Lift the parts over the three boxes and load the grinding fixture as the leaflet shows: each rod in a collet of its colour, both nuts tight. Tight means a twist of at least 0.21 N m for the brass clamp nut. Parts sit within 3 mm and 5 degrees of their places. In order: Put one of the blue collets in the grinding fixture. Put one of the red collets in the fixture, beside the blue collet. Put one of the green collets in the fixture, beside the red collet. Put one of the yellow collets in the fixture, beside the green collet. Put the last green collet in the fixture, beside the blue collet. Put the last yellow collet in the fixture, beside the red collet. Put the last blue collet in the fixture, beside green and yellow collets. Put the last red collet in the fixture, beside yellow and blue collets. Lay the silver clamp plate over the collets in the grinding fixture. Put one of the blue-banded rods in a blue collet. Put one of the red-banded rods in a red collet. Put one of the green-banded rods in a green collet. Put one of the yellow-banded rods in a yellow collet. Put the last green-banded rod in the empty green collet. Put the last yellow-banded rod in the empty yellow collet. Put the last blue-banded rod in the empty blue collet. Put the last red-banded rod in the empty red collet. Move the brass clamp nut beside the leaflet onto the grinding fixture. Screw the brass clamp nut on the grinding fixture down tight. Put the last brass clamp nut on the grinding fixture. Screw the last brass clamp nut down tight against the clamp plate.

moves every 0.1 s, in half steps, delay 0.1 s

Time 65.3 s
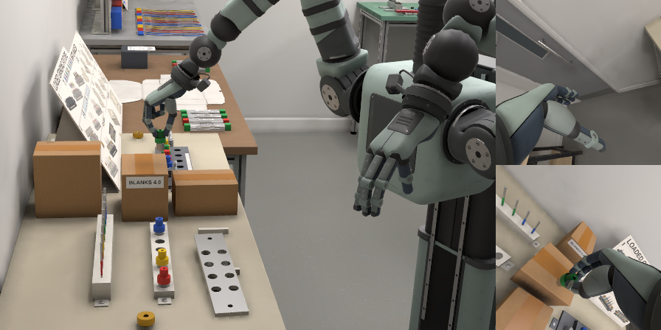C519 R453630689500600500400500498008t513527605i520550605m505547605r491536548e525535676 L543594505500600501572500569081t513510603i518411604m503411605r489410602e624558534

R513516604501516502500e456520513
R514530600501516502500e457520539
R516544597500516500500
R517550595500516500500
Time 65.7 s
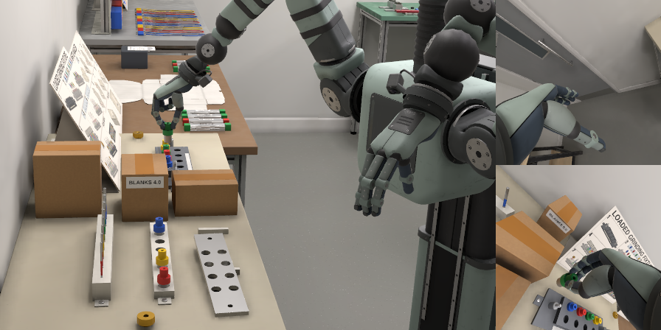C519 R455634711500600500400500510008t513527605i520550605m505547605r491536548e518538680 L544594505500600501572500569081t513510603i518411604m503411605r489410602e624558534

R516552593500516500500
R515550589500516500500t500508498m501498499
R514550577502514499500
R513552561502510501500
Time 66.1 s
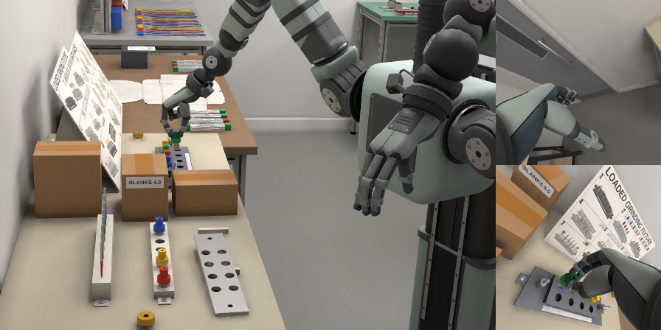C519 R458645730500600499402500522008t513527605i520550605m505547605r491536548e510544695 L544594505500600501572500569081t513510603i518411604m503411605r489410602e624558534

R508548535501506502500
R504538513
R503522503
hold
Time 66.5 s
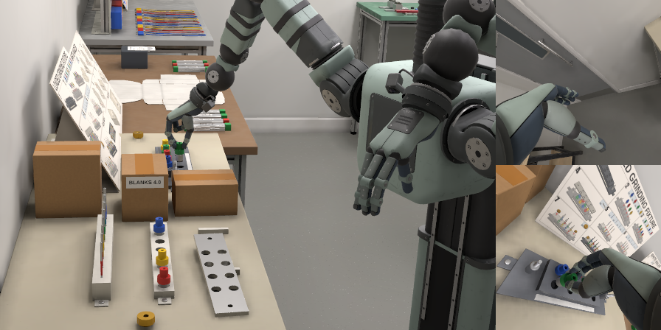C519 R459655739500600500404500526008t513528605i520550605m506547605r491536548e505551704 L543594506500600501572500569081t513510603i518411604m503411605r489410602e624558534

hold
hold
hold
hold
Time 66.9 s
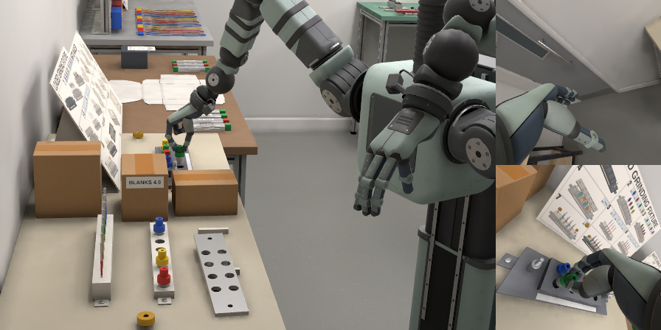C519 R459656739500600500404500526008t513528605i520550605m506547605r491536548e505552704 L543594505500600501572500569081t513510603i518411604m503411605r489410602e624558534

R504498499
R503498497
hold
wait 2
R504506501
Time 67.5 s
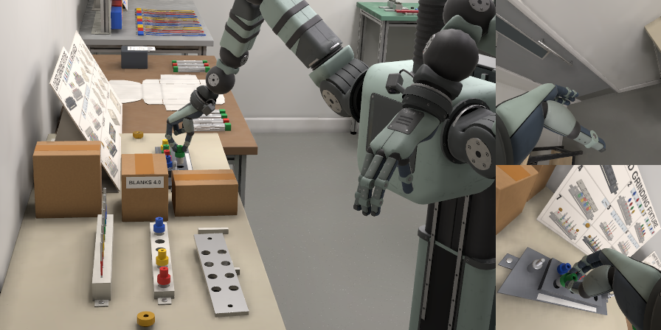C519 R460656739500600500404500526008t513528605i520550605m506547605r491536548e505551704 L543594505500600501572500569081t513510603i518411604m503411605r489410602e624558534

R507512502
R505516503
R502516501
hold
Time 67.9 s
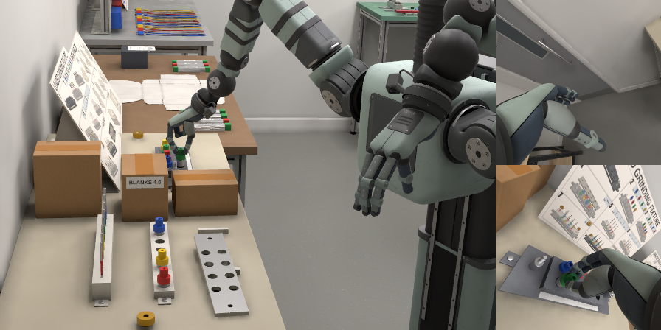C519 R460659739500600500404500526008t513528605i520550605m506547605r491536548e504553705 L543594505500600501572500569081t513510603i518411604m503411605r489410602e624558534

hold
hold
R504510499
R504520501
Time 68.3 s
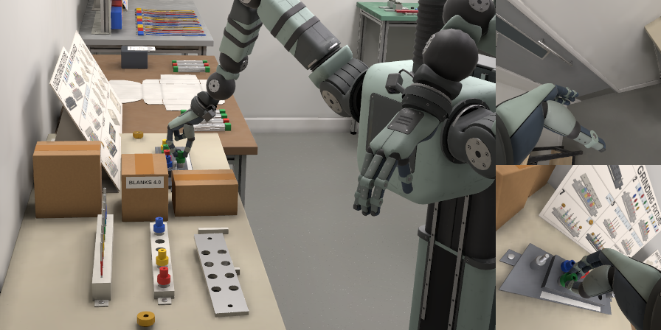C519 R460660739500600500403500526008t513528605i520550605m506547605r491536548e503554706 L543594505500600501572500569081t513510603i518411604m503411605r489410602e624558534

R502516501
hold
hold
hold
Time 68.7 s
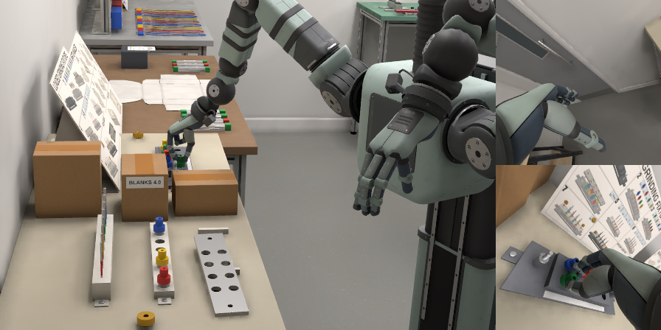C519 R460663739500600500403500526008t513528605i520550605m506547605r491536548e502556707 L543594506500600501572500569081t513510603i518411604m503411605r489410602e624558534

hold
Rt501504499i500498500m500498500
Rt501500500i500499500m500499500
Rt500499500i500501500m500501500
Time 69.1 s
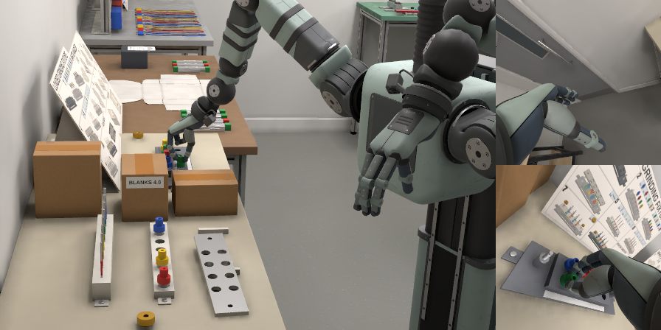C519 R460663739500600500403500526009t513528605i520550605m506548605r491536548e502556707 L543594505500600501572500569081t513510603i518411604m503411605r489410602e624558534

hold
Rt500499500i500501500m500502500
Rt500499500i500502500
Rt500495500i500506500m500505500
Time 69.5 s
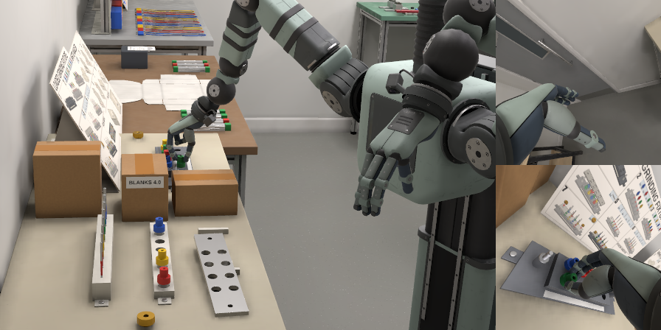C519 R460663739500600500403500526011t513526605i520551605m506549605r491536548e502556707 L543594505500600501572500569081t513510603i518411604m503411605r489410602e624558534

Rt500494500i500510500m500509500r500499503
Ri500510500r500499504
Ri500510500r500499505
Ri500510500m499502500r500499504
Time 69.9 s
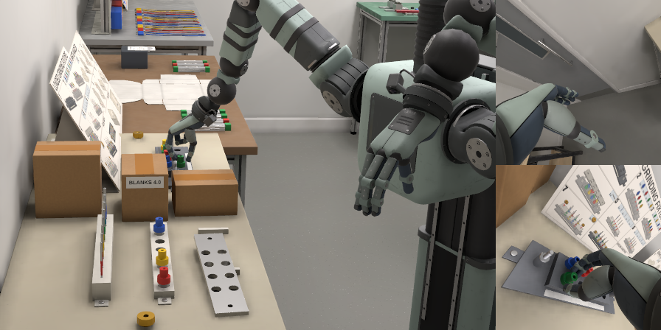C519 R461663739500600500404500526023t513521605i519555605m506557605r492535551e502556707 L544594505500600501572500569081t513510603i518411604m503411605r489410602e624558534

Rr500499503
Ri501509501
Ri501509501
hold
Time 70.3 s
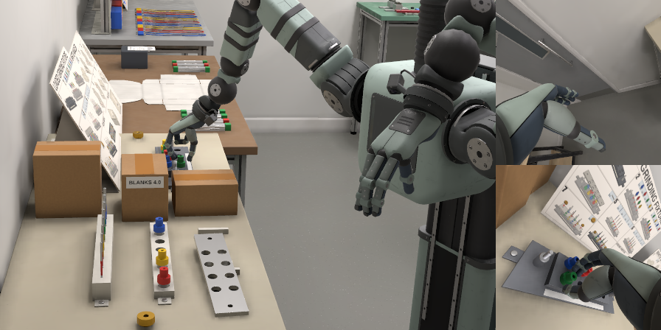C519 R461662739499600500404499526026t513520605i519559604m505559605r492534555e502555707 L544594505500600501572500569081t513510603i518411604m503411605r489410602e624558534

hold
R496490499i502508502
R496470495
R495450474500496500500
R493440446500490500500
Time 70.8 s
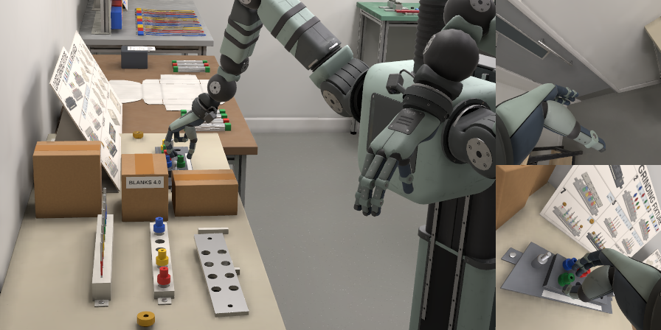C519 R460660739500600500404500526028t513520605i520562606m505559605r492534555e503554706 L543594505500600501572500569081t513510603i518411604m503411605r489410602e624558534

R493434425500486500500i500496500
R492432415500486500500i499493499
R491440409499486498500i499493499
R484454402499484498500
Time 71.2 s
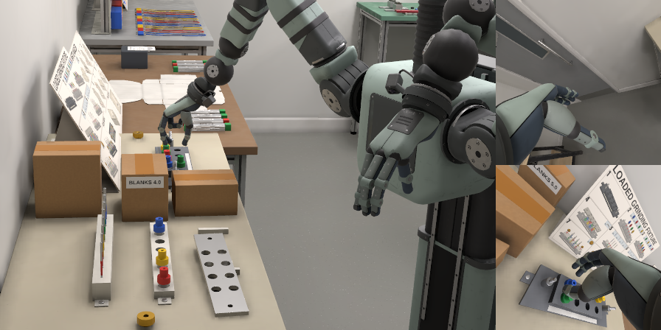C519 R458647724499600500402499518029t513520605i521563606m505559605r492534555e510544692 L544594505500600501572500569081t513510603i518411604m503411605r489410602e624558534

R481472399498484501500i500498500
R480488395498484501500
R485498392500482500500
R489500391500482500500
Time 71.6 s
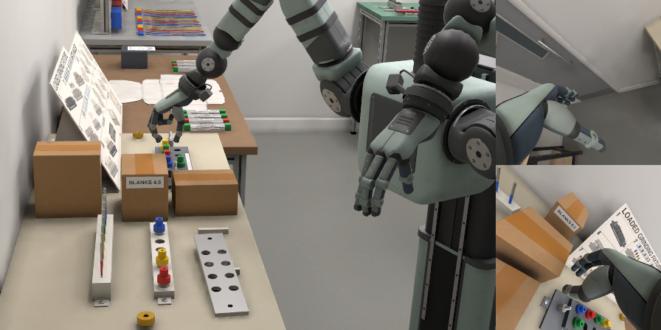C519 R454640702500600500400500506027t513519605i520559605m505559605r492534555e515540676 L544594505500600501572500569081t513510603i518411604m503411605r489410602e624558534

R496500391498484501500
R504500393498484501500
R510500391500484500500
R515500394500486500500e533514428
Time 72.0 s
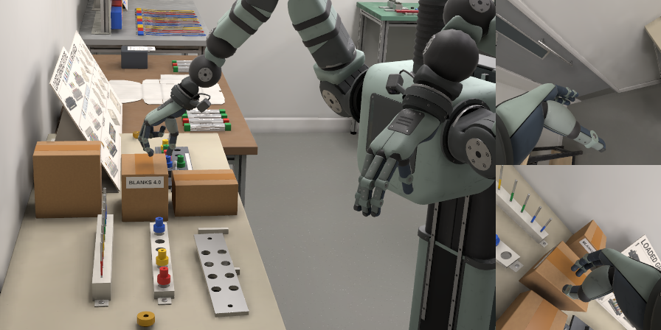C519 R453640678500600500400500494026t513519605i520559605m505559605r492534555e519541662 L544594505500600501572500569081t513510603i518411604m503411605r489410602e624558534

R518506395498484499500e530510446
R516514396498482499500e519502480
R514518396500482500500e507496502
R512522397500482500500e499502496
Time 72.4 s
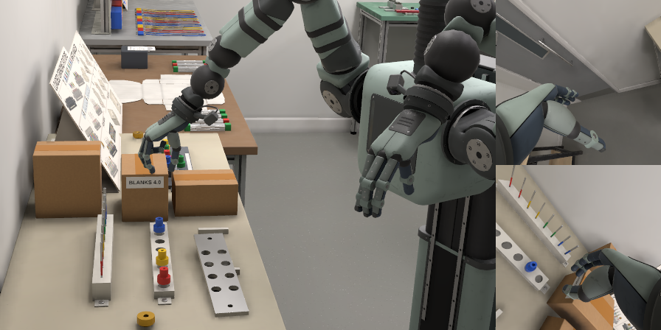C519 R456641658500600500401500483026t513519605i520559605m505559605r492534555e525542651 L544594505500600501572500569081t513510603i518411604m503411605r489410602e624558534

R512522397498482501500e490508493
R512524397498482501500e483512492
R513524394498482501500e478518490
R513526394500482500500e477524484
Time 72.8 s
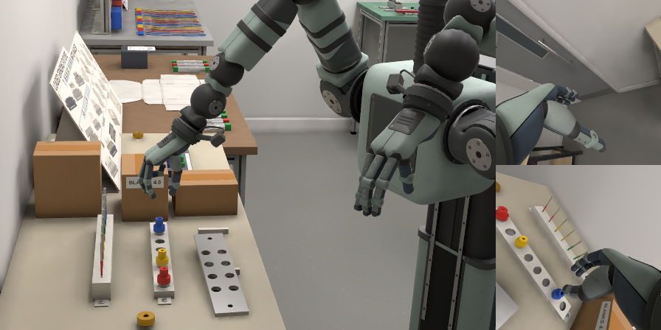C519 R459646632500600500405500469026t513519605i520559605m505559605r492534555e524543650 L544594505500600501572500569081t513510603i518411604m503411605r489410602e624558534

R513524401500482500500e472526483
R510522412498484501500e477528478
R508526435498488501500e479530477
R507534465e473530487
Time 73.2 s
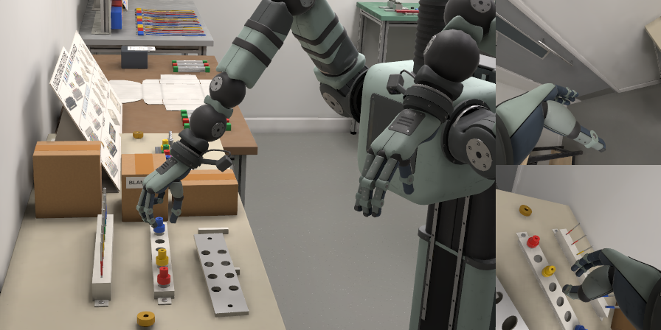C519 R461652610500600500410500457026t513519605i520559605m505559605r492534555e519549647 L544594505500600501572500569081t513510603i518411604m503411605r489410602e624558534

R502528487e472524498
R500514500e484512501
R501502502
hold
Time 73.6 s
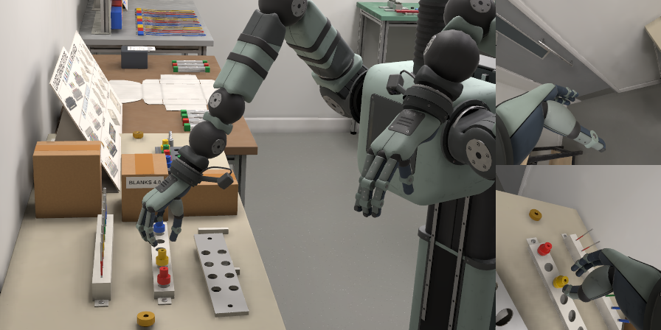C519 R461657605500600500411500455026t513519605i520559605m505559605r492534555e515553645 L544594505500600501572500569081t513510603i518411604m503411605r489410602e624558534

hold
hold
hold
R498498507
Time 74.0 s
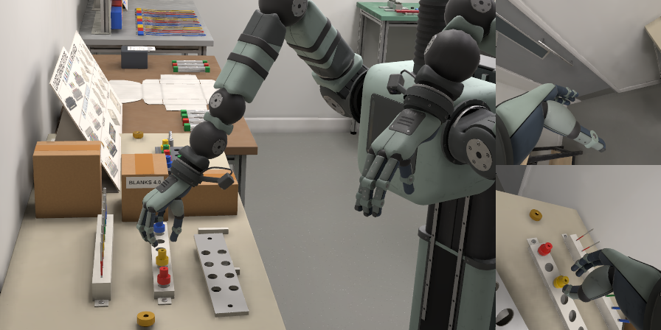C519 R462657605500600500411500455026t513519605i520559605m505559605r492534555e515553645 L544594505500600501572500569081t513510603i518411604m503411605r489410602e624558534

hold
hold
hold
R500514500t500503500i500498500m500498500
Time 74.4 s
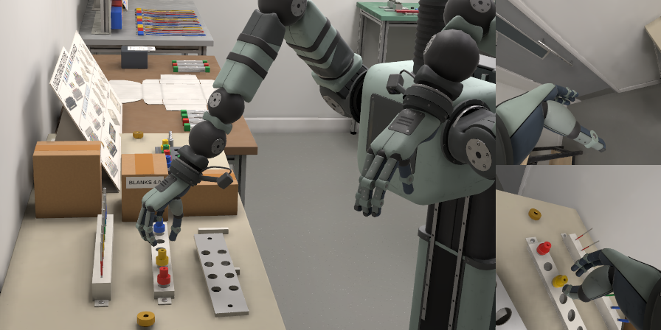C519 R461657605500600500411500455026t513519605i520559605m505559605r492534555e515553645 L544594505500600501572500569081t513510603i518411604m503411605r489410602e624558534

R500530500t500506500i500494500m500495500
R500534500
R500528500t500505500i500494500m500495500
R501516502t500505500i500494500m500495500
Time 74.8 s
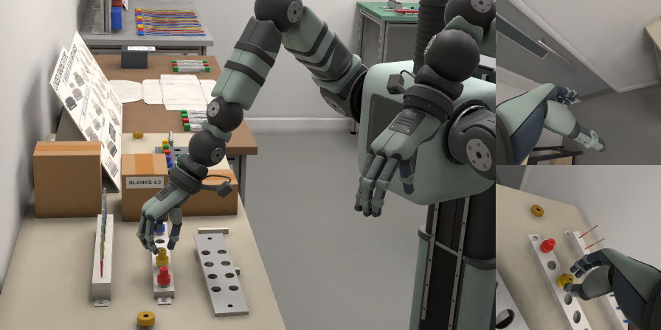C519 R461661605500600500411500455020t513523605i520555606m505556605r492534555e513556643 L544594505500600501572500569081t513510603i518411604m503411605r489410602e624558534

Rt500505500i500494500m500495500
Rt500506500i500494500m500495500
Rt500500499i500499500m500495500
Rt500504499i499497499m500499499
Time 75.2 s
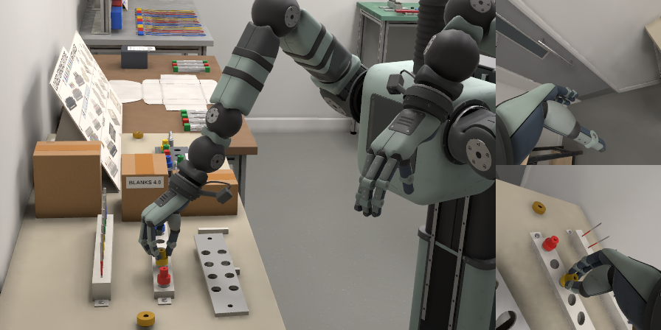C519 R461664605500600500411500455009t513527605i521549606m505550606r492534555e512558643 L544594505500600501572500569081t513510603i518411604m503411605r489410602e624558534

Rt501509497i499495498m500498498r500500499
Rt501511497r500500497
Rt501508498i499496499
hold
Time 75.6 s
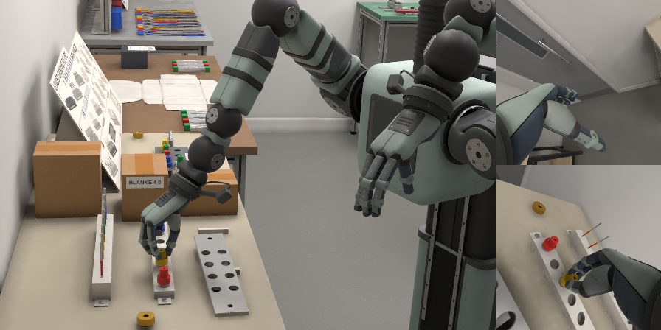C519 R461664605500600500411500455008t513528605i521548606m505549605r492534554e512558643 L544594505500600501572500569081t513510603i518411604m503411605r489410602e624558534

Ri499495498m500497499r500501498
Ri499495498
R501496502r500501498
R501478504t501508498
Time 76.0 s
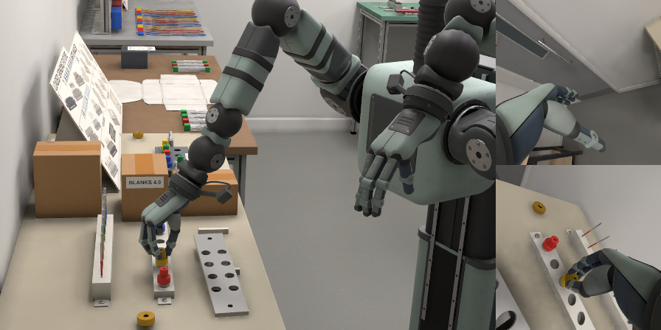C519 R461664605500600500411500455008t513528605i521548606m505549605r492535551e512558643 L544594505500600501572500569081t513510603i518411604m503411605r489410602e624558534

R500456508
R497446534500504500500r500500499
R494448564500510500500
R490450588500514500500t501509497i498495498m500496498
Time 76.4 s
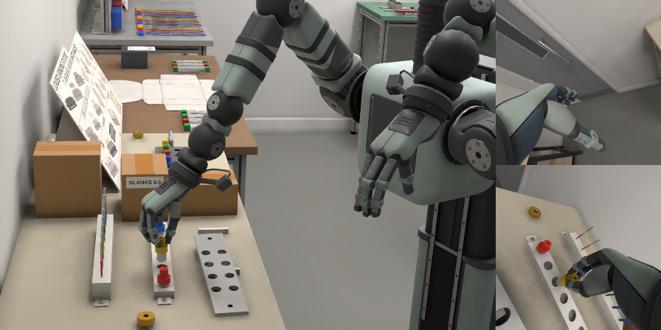C519 R461657607500600500410500455007t513528605i521548606m505549605r492535550e514552646 L544594505500600501572500569081t513510603i518411604m503411605r489410602e624558534

R489454599500516500500r500501499
R489456599500516500500
R489454601500516500500
R491454600500514500500
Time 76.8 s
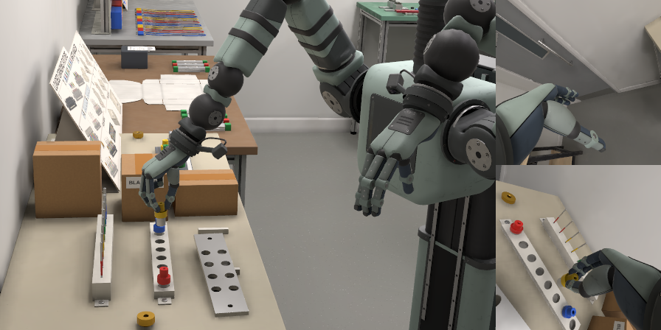C519 R459649624500600500407500464007t513529605i520548606m505549605r491535549e517543659 L544594505500600501572500569081t513510603i518411604m503411605r489410602e624558534

R491454600500514500500
R489454601502516499500
R489456599502516499500
R488458597500516500500
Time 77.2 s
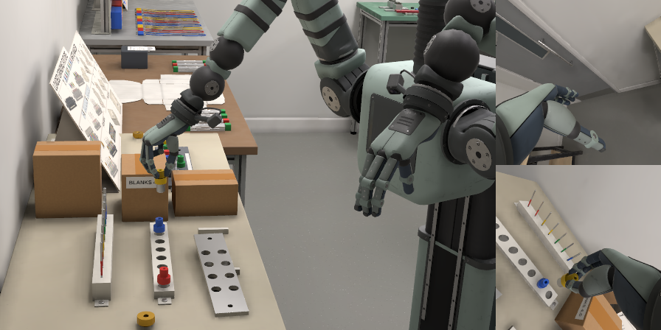C519 R457639645500600499403500475007t513529605i520548606m505549605r491536549e522536674 L544594505500600501572500569081t513510603i518411604m503411605r489410602e624558534

R490464596500516500500
R489476601500516500500
R489490607500514500500e507498525
R492498609500514500500e501498496
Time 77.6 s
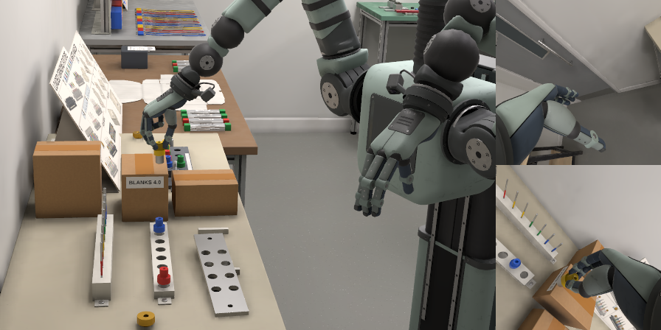C519 R454631669500600499401500488007t513529605i520548606m505549605r491536549e527534687 L544594505500600501572500569081t513510603i518411604m503411605r489410602e624558534

R496498607502516499500e497500482
R504498607502516499500e491504484
R510498607501516502500e484506488
R513504609501516502500e473510491
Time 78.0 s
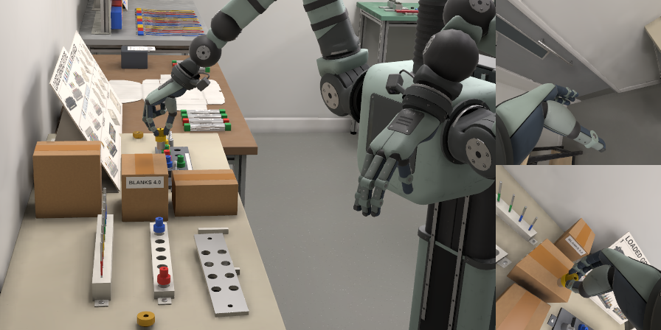C519 R453631689500600500400500498007t513529605i520548606m505549605r491536549e527534686 L543594505500600501572500569081t513510603i518411604m503411605r489410602e624558534

R514512606500514500500e460518497
R513526602500516500500e444530501
R510538601500518500500e436538510
R510542599502516499500e444538537
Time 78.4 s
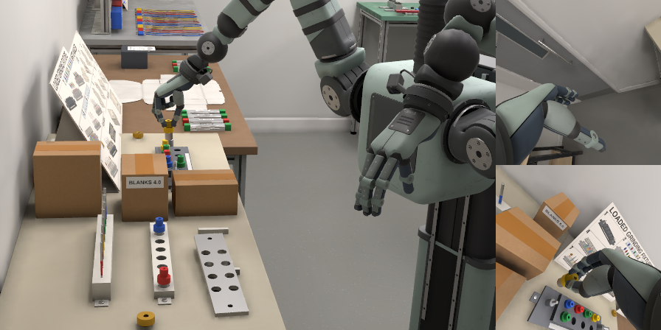C519 R455633714500600500401500511007t513529605i520548606m505549605r491536549e519537685 L544594505500600501572500569081t513510603i518411604m503411605r489410602e624558534

R512544601500516500500e459534562
R512542601501516502500
R512544599500516500500
R510544585500514500500
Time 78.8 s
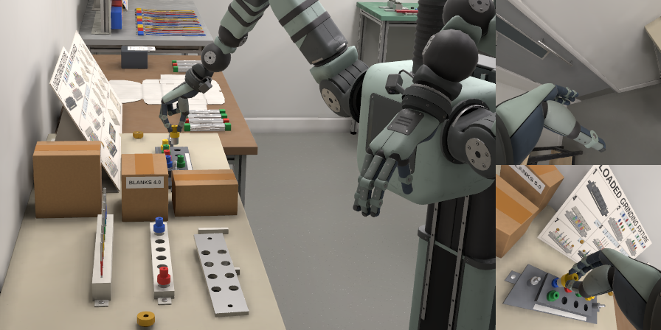C519 R457643735500600500403500523007t513529605i520548606m505549605r491536549e510545696 L543594505500600501572500569081t513510603i518411604m503411605r489410602e624558534

R508546564500512500500
R505544538
R503538516502502501500
R503522503
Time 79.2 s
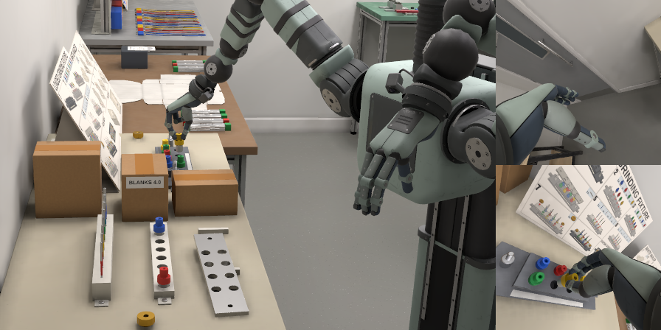C519 R458653750500600499405500530007t513529605i520548606m505549605r491536549e506553708 L543594506500600501572500569081t513510603i518411604m503411605r489410602e624558534

hold
R504498499
hold
hold
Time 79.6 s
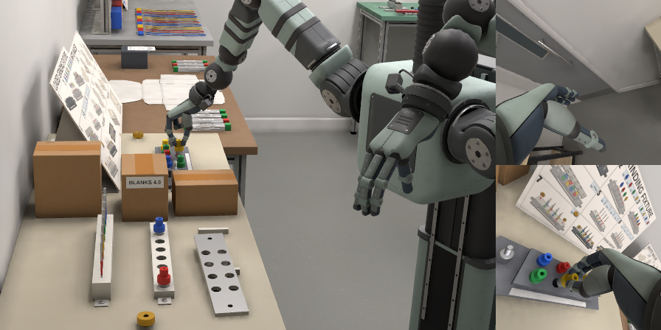C519 R458656750500600500405500531007t513529605i520548606m505549605r491536549e504555710 L543594505500600501572500569081t513510603i518411604m503411605r489410602e624558534

hold
hold
R503498497
hold
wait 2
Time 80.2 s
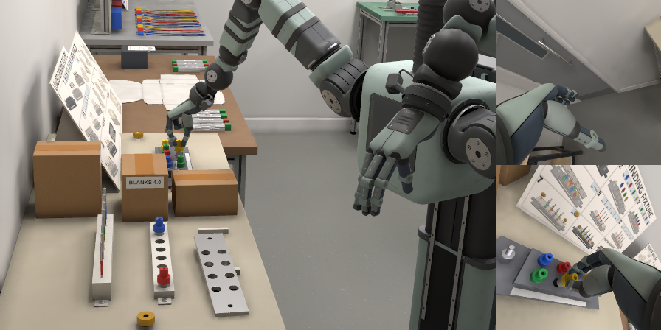C519 R458656750500600500405500531007t513529605i520548606m505549605r491536549e504554710 L543594505500600501572500569081t513510603i518411604m503411605r489410602e624558534

R501504498
R501512498
R503516497
R502514499
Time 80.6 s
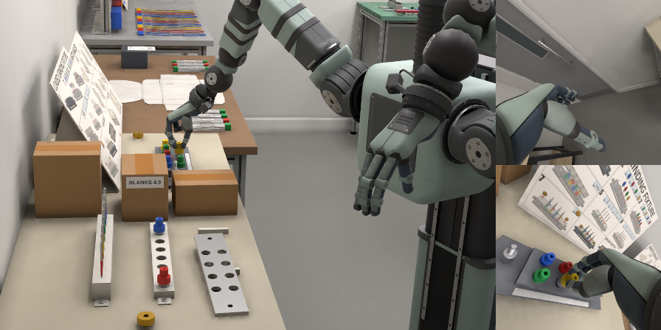C519 R458658749500600500405500531007t513529605i520548606m505549605r491536549e504555710 L543594505500600501572500569081t513510603i518411604m503411605r489410602e624558534

R502508499
hold
hold
R502510501
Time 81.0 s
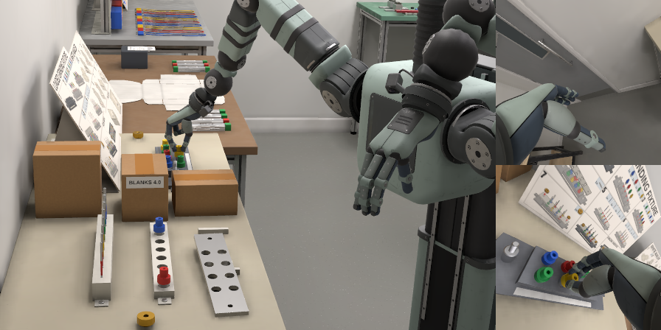C519 R458660749500600500405500530007t513529605i520548606m505549605r491536549e503557711 L543594505500600501572500569081t513510603i518411604m503411605r489410602e624558534

R502522501
R502516501
hold
R504500499
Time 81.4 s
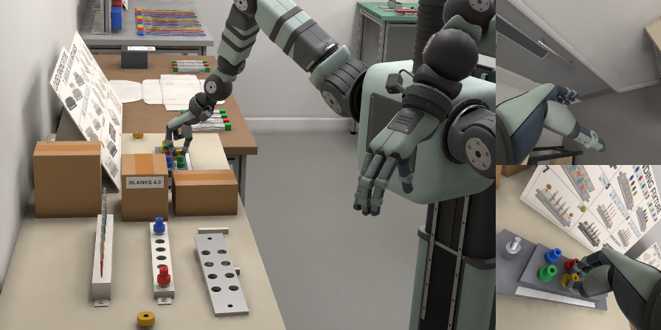C519 R458663749500600500405500530007t513528605i520548606m505549605r491536549e502559712 L543594506500600501572500569081t513510603i518411604m503411605r489410602e624558534

hold
Rt500507498i500496499m500498499
Rt500502500i500499500m500499500
Rt500499500i500501500m500501500
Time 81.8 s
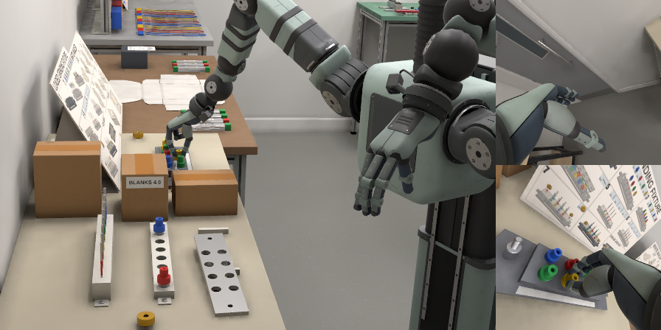C519 R458663749500600500405500530008t512528605i520548606m505549605r491536549e502559712 L543594505500600501572500569081t513510603i518411604m503411605r489410602e624558534

hold
Rt500499500i500501500m500501500
Ri500502500m500501500
Rt500497500i500504500m500503500
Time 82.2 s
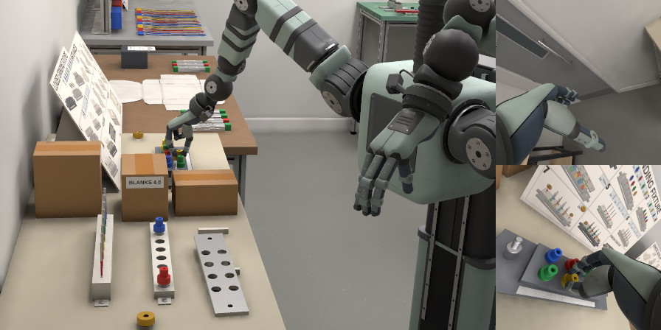C519 R458663749500600500405500530010t512527605i520549606m505550605r491536549e502559712 L543594505500600501572500569081t513510603i518411604m503411605r489410602e624558534

Rt500494500i500510500m500508500r500499502
Rt500493500i500512500m500511500r500499504
Rt500496500i500512500m500510500r500498505
Ri500512500m500504500r500499504
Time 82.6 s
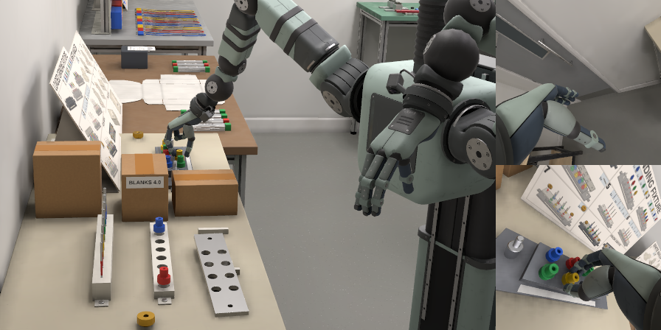C519 R459663749500600500405500530021t512522605i520553605m505557605r492535550e502559712 L544594505500600501572500569081t513510603i518411604m503411605r489410602e624558534

Ri500511500m500499500r500499503
Ri500512500m500497500
Ri501512501
Ri501513502
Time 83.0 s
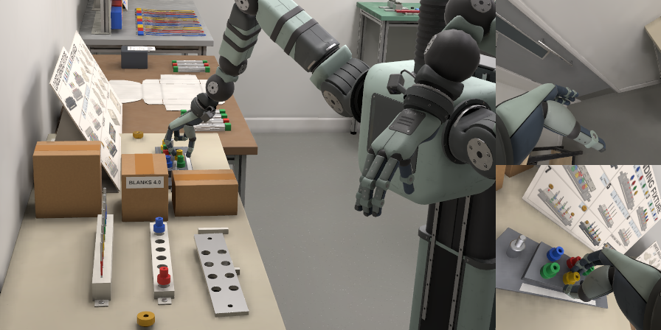C519 R460663749500600500405500530025t512520605i519555603m505559605r492534555e502559712 L544594505500600501572500569081t513510603i518411604m503411605r489410602e624558534

Ri501513502
R493494504i501513502
R492478500i502513502
R491460490
R492456459498494501500
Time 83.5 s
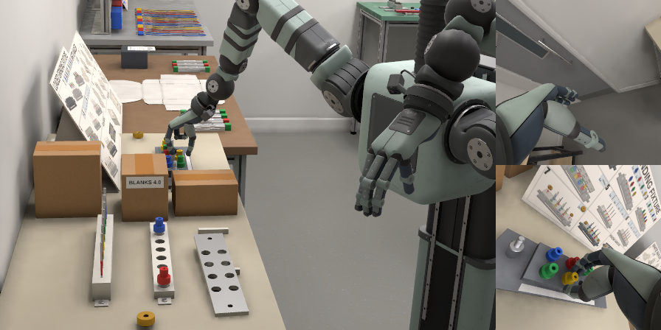C519 R459661749500600500405500530027t512520605i519560605m505559605r492534555e503557711 L544594505500600501572500569081t513510603i518411604m503411605r489410602e624558534

R492458427498486501500
R494458408500484500500i500494500
R495458402500484500500i499490499
R494458400500484500500
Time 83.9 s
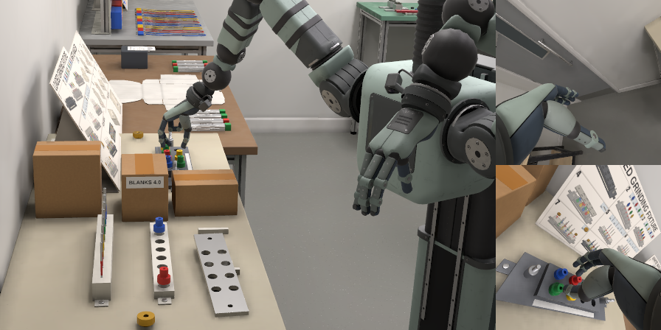C519 R457653736500600500403500523031t512520605i521568606m505559605r492534555e505550701 L543594506500600500572500569081t513510603i518411604m503411605r489410602e624558534

R492458400499484498500i499495499
R493460402499482498500
R493462404498480501500i500499500
R491474403498482501500
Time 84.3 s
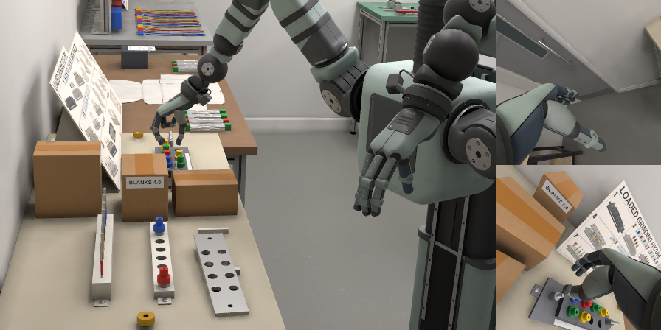C519 R455644714500600500401500511026t512520605i520559605m505559605r492534555e511543685 L543594505500600501572500569081t513510603i518411604m503411605r489410602e624558534

R489484397500486500500
R490494395500486500500
R494498393500484500500
R501500394498482501500
